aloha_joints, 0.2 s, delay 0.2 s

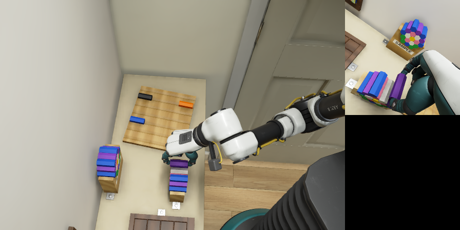R joints -13 24 126 4 -79 37, 372 -330 148, 3 5 -100, 92 -39 1, 33, tips 15 13 124, 15 77 125, 6 45 64, -10 42 58, -22 41 52. Torso joints 452. Camera 533 33 1040, -19 -50 -85, -95 32 2
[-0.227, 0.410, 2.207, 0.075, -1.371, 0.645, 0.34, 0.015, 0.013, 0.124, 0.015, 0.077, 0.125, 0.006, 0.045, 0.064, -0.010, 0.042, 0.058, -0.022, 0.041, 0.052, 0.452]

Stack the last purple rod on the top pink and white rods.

[-0.198, 0.321, 2.214, 0.031, -1.410, 0.573, 0.18, 0.015, 0.020, 0.124, 0.016, 0.069, 0.124, 0.006, 0.045, 0.064, -0.010, 0.041, 0.058, -0.021, 0.041, 0.052, 0.452]
